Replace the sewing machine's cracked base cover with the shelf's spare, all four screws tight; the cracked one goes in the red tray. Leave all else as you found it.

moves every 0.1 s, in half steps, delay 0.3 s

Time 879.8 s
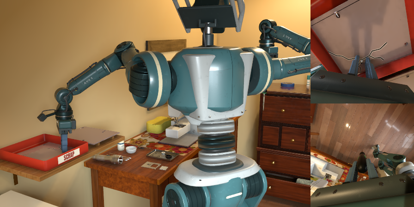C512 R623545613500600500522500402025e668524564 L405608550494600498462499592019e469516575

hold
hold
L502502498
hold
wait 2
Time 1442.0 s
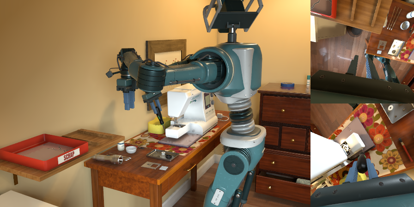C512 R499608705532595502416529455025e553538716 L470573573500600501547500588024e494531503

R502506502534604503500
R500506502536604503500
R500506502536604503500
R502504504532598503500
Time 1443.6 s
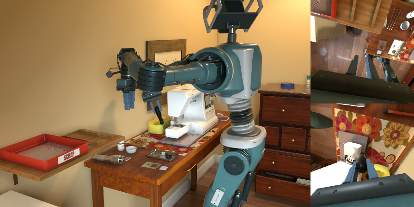C512 R499608705532595503406532490025e554537717 L470573573500600501547500588024e494531503

R500500502464396497500
R500500502466396497500
R500498502466396497500
R500498502464396497500
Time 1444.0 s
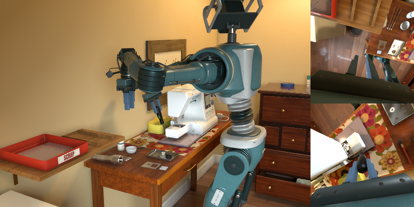C512 R500608706532595502444521420025e554538717 L470573573500600501547500588024e494531503

R500500502464396497500
R500500502466396497500
R498500500466396497500
R498500500464396497500
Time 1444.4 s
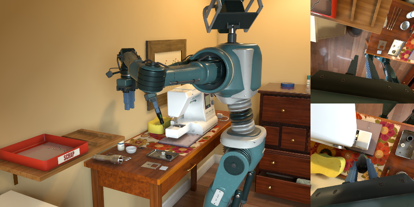C512 R500608706532595502509499400025e554539717 L470573573500600501547500588024e494531503

R498500500464396497500e496496498
R498500502464396497500
R498500500464396497500
R498500500466396497500
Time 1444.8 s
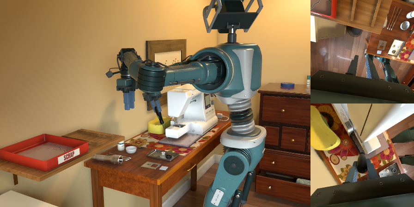C512 R500608706532595503581474448025e554539717 L470573573500600501547500588024e494531503

R498500500466396497500
R498500498464396497500
R498500498464396497500
R498500498466396497500
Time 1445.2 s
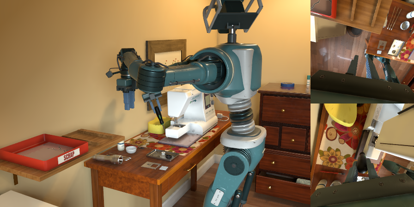C512 R499608706531595503591469527025e554540717 L470573573500600501547500588024e494531503

R500500498466396497500
R500502498468404497500
R500504500480440498500
R502506500492478499500
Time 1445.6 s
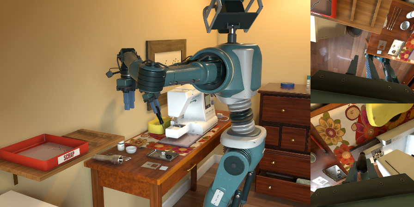C512 R499608706531595503542484589025e554541716 L470573573500600501547500588024e494531503

hold
hold
R502504502516544503500
R502504502530588503500
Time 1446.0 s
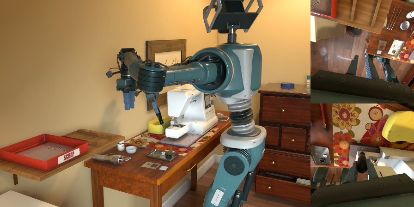C512 R499609706532595502506495600025e554541716 L470573573500600501547500588024e494531503

R500504502534604503500
R500506502536606503500
R502504502536606503500
R504504502537606505500e507492505
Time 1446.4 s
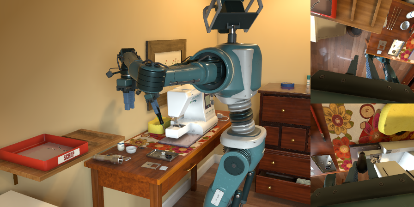C512 R499609706532595502545483587025e554541716 L470573573500600501547500588024e494531503

R504504502537606505500
R502504502536604503500
R502504502536604503500
R504504500536606503500
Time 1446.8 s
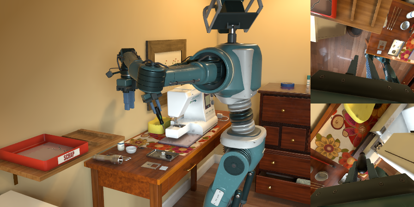C512 R499609706532595502592469523025e554540717 L470573573500600501547500588024e494531503

R504504500537606505500
R504504500536604503500
R502504500536606503500
R502506500536606503500
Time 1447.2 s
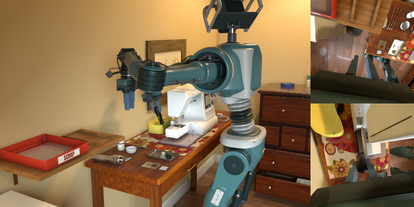C512 R500608706532595502579475444025e554540717 L470573573500600501547500588024e494531503

R502506500536604503500
R502504500536604503500e498492500
R502504500537606505500
R502504500537606505500
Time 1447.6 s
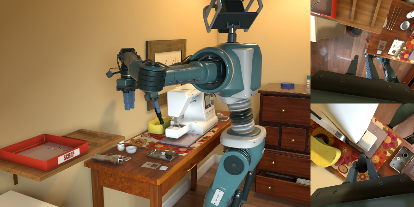C512 R500608706532595502515498401025e554540717 L470573573500600501547500588024e494531503

R500506500536606503500
R500506500536604503500
R500506500536604503500
R500506502536604503500
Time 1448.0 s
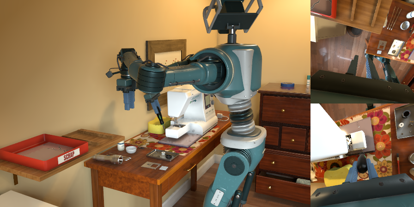C512 R500608705531595502449519416025e554538717 L470573573500600501547500588024e494532503

R500506502536606503500
R500506502536606503500
R500506502536604503500
R502506502536604503500
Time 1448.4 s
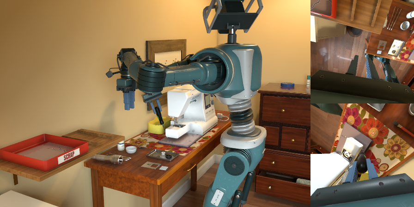C512 R499609705532595502407532483025e553538716 L470573573500600501547500588024e494532503

R502506502536606503500
R502504502534598503500
R500500502522562502500
R500498502506516499500
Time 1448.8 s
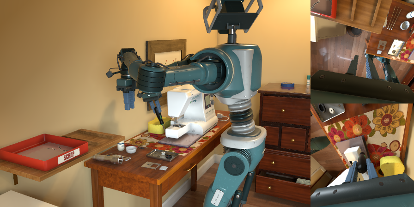C512 R499609705532595502431521569025e553537716 L470573573500600501547500588024e494532503

R502496502486460499500
R502496500472418499500
R502498498468400497500e498494498
R500500498466396497500
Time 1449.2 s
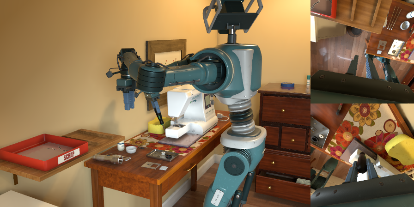C512 R499609706531595502460511591025e553537716 L470573573500600501547500588024e494532503

R500500500466396497500
R502500500466396497500
R502498500466396497500
R502498500464396497500
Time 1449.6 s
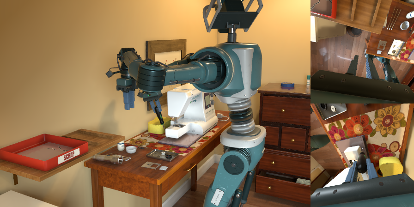C512 R499608705531595502409529531025e553537716 L470573573500600501547500588024e494531503

R500500500464396497500
R500500502466396497500
R500500502466396497500
R500498502464396497500
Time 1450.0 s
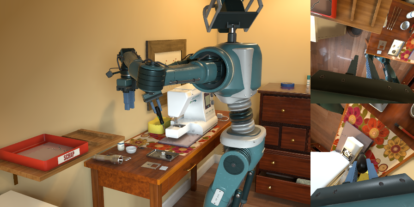C512 R500608705531595502413530460025e554537717 L470573573500600501547500588024e494531503

R500498502464396497500
R500500502466396497500
R500500502466396497500
R500500500464396497500
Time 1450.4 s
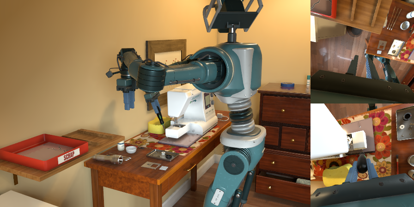C512 R500608706532595502480509403025e554539717 L470573573500600501547500588024e494531503

R498500500464396497500
R498500502464396497500
R498500500464396497500
R498500500466396497500
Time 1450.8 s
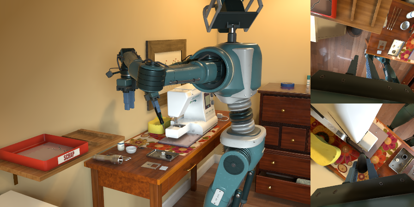C512 R500608706531595502555484418025e554539717 L470573573500600501547500588024e494531503

R498500500466396497500
R498500500464396497500
R498500500464396497500
R498500498466396497500
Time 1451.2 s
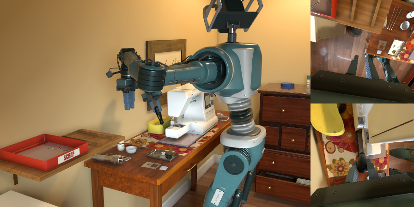C512 R499608706532595503594469486025e554540717 L470573573500600501547500588024e494531503

R498500498466396497500
R498500498464396497500
R500500498464396497500
R500500498468404497500
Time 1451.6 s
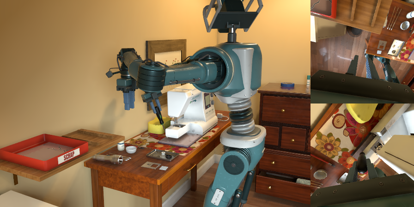C512 R499608706532595503573474564025e554541716 L470573573500600501547500588024e494531503

R502504500480440498500
R502508500492478499500
hold
hold
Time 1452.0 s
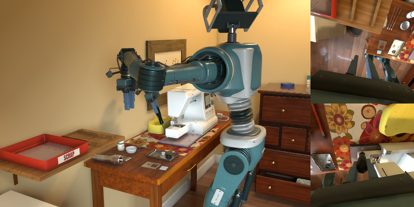C512 R499608706532595502511494599025e554541716 L470573573500600501547500588024e494531503

R502504500516544503500
R502504502530588503500
R502504502536604503500
R502506502536606503500e500496502
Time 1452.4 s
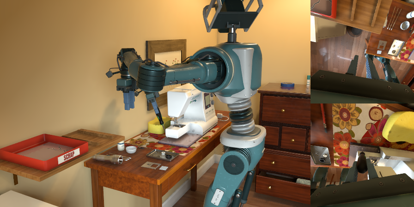C512 R499609706532595502510494599025e554541716 L470573573500600501547500588024e494531503

R502504502536606503500
R502504502536606503500
R504504502537606505500
R504504502537606505500
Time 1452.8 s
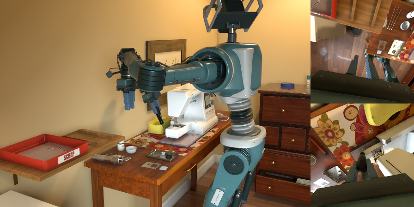C512 R499609706532595502575473560025e553541716 L470573573500600501547500588024e494531503

R504504502536606503500
R502504502536606503500
R502504500536606503500
R504504500536606503500
